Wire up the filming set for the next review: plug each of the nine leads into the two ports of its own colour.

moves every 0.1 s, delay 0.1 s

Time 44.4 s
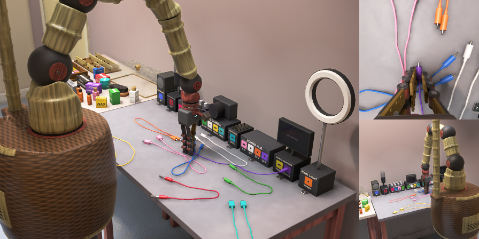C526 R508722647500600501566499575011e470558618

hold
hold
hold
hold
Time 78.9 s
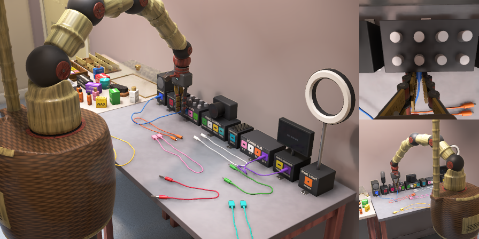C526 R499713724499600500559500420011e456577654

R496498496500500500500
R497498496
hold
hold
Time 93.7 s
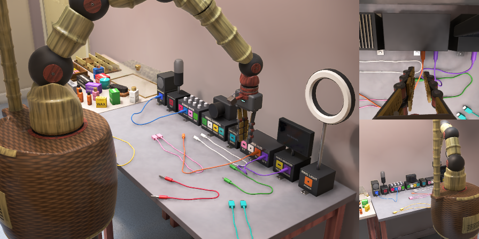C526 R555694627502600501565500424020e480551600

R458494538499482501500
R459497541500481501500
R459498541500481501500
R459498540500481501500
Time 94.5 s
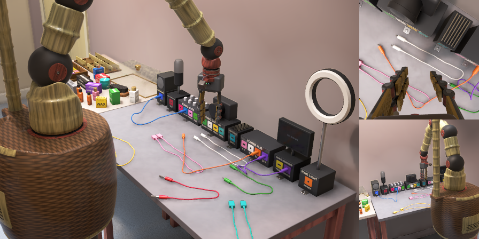C526 R522691658501600500594500466050e463544616

R461501539501481501500
R462505537500482501500
R468516530500485501500
R476524523501489501500
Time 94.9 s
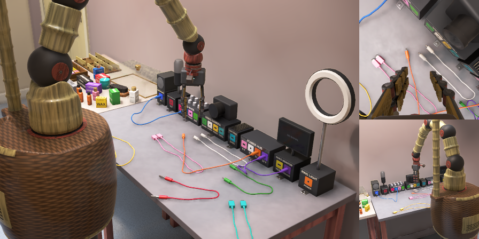C526 R507693674501600500600499491050e456546625

R487524512501493501500
R494517505
R498508500
hold
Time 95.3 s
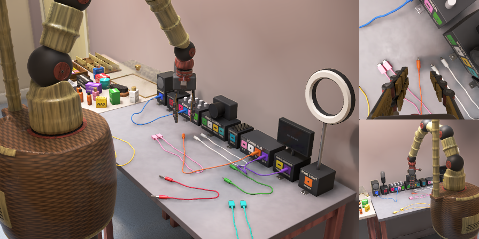C526 R502702679500600500600500500050e457551629

hold
hold
hold
hold
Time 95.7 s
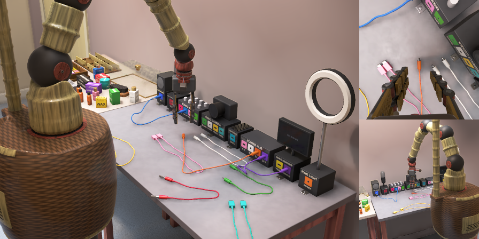C526 R501703679500600500600500500050e457551629

R501498498
R501498497
R501498497
hold
hold
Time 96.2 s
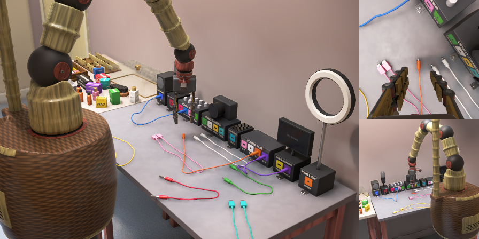C526 R502703678500600500600500500050e457551629

hold
R500506498500501500476
R499517497500503500500
R499532496500504500500
R499540497500504500500
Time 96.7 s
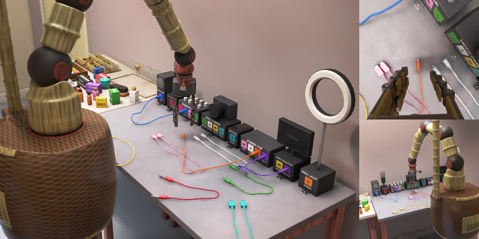C526 R502709678500600500600500496050e459555631

R499537497
R499526498
R500513499
R499505498501500499500
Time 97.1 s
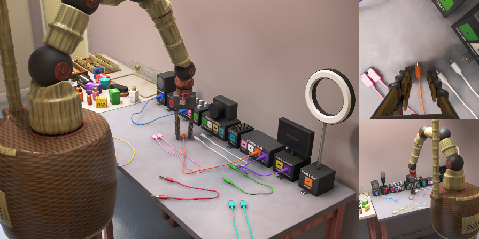C526 R502721678499600500600501494029e462563634

R499501499
hold
hold
R499501499500500500490
R499501499500500500490
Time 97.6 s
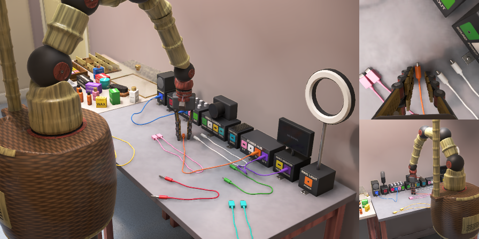C526 R502721678500600500600500494025e462564635

R499501499500500500490
hold
hold
R500501499500500500476
R500500498
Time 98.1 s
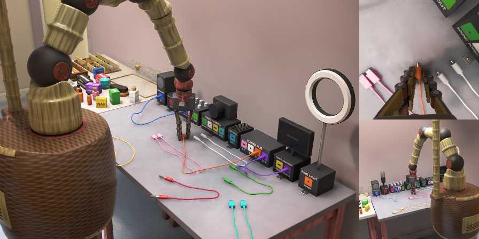C526 R502722678500600501600500494012e462564635

hold
hold
hold
hold
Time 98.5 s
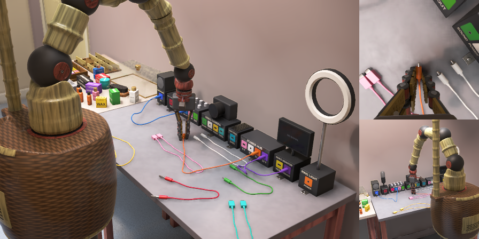C526 R502722678500600501600500494011e463564635

hold
R499493498
R500482497
R504462494500501500500
R509444488500503500500
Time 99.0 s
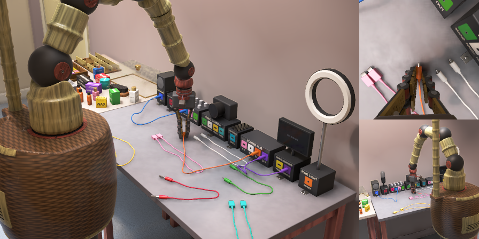C526 R502716677500600500600500494011e461559632

R518431478500506500500e492460470
R527428467500508501500e495461464
R534439459499510501500e501470464
R538453455499511501500
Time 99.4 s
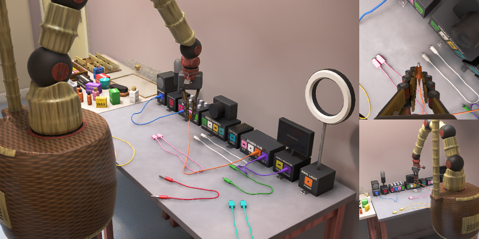C526 R512689666501600502599500484011e458542618

R538472453499512501500
R539483453499512500500
R539493453499512500500
R538497453499511499500
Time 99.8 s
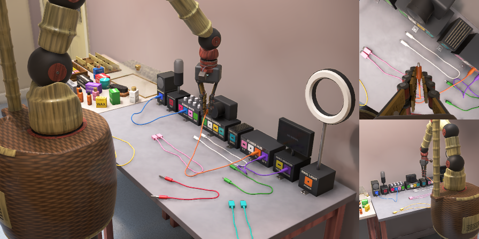C526 R528682648500600501595501468011e463539607

R538499453499511499500
R538498453499512499500
R538499453499512499500
R538501454500512499500
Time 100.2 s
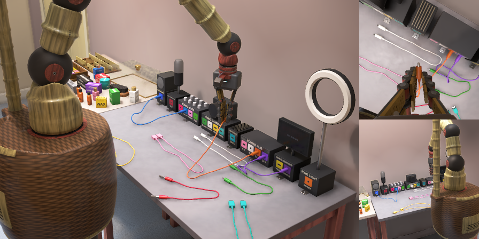C526 R544682630500600501588500453011e471542599

R537505454500512499500
R537509455499512500500
R537512455499511500500
R538514455499511499500
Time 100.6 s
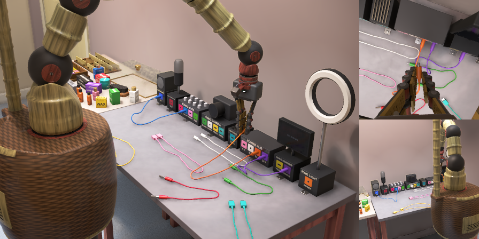C526 R559685612499600501580501440011e481548590

R536515454500511499500
R536514455499512498500
R536514455499512499500
R537514456499511499500
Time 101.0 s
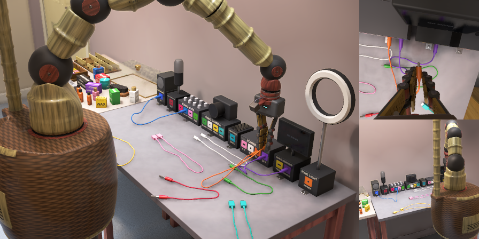C526 R575692594500600500569500428011e491558582

R537513456500510499500
R536511457500509498500
R532513463499507498500
R526519471499504499500
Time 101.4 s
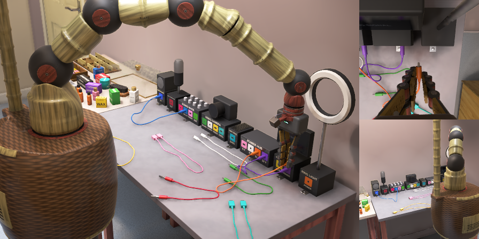C526 R590698577500600501559500420011e501571573

R519529485
R513536495
R506532502
R502520503
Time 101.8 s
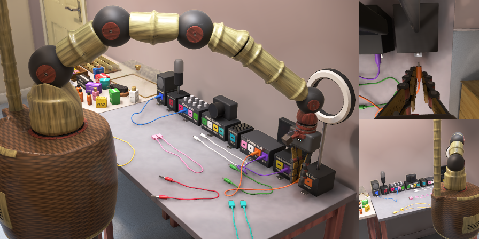C526 R597711573499600500558500419011e506586571

R500507503
hold
hold
R498498500
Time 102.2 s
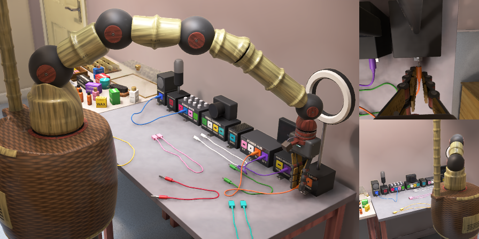C526 R597713573501600500558500419011e507588571

hold
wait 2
R497497502
R496497502
hold
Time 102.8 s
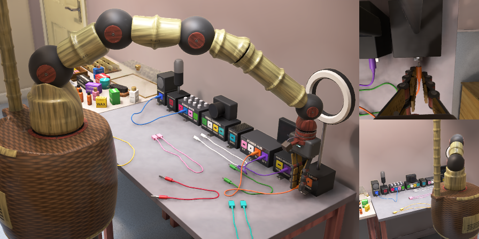C526 R597714574500600500558500419011e507587571

hold
hold
R503498502
R506497504500501500500
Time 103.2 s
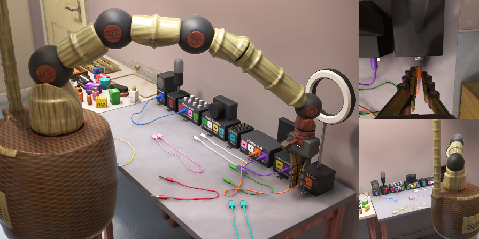C526 R596713574500600500558500419011e507587572

R507497505
R506498505
R505497504
R504497504501500499500
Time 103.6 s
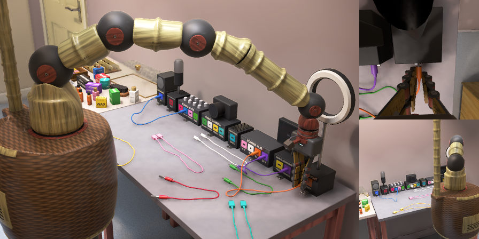C526 R600713576500600500558500418011e508591573

R503498504
R504496504
R506495505500500498500
R508495506
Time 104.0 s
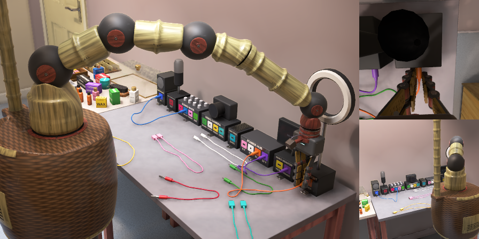C526 R601713577500600500558500418011e509592573

R510495507501500497500
R512495508
R513494509502500496500
R513493509
